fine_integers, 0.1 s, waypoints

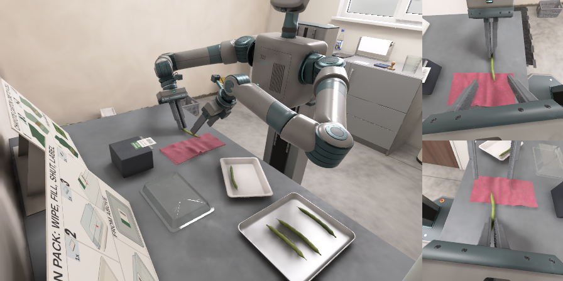R 530 -109 28, -1 57 -82, 100 2 0, 8. L 511 16 76, 13 -56 -82, -98 -22 0, 86. Base. Camera 1045 778 567, -52 -68 -51, -81 59 4
52982,-10909,2833,-18561,-18857,-5881,846,51099,1630,7646,20955,-16784,6666,8566,0,0,0

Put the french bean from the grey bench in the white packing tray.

52767,-7206,7610,-18566,-18866,-5883,747,50467,10392,8997,21119,-16719,6605,4566,22,30,1
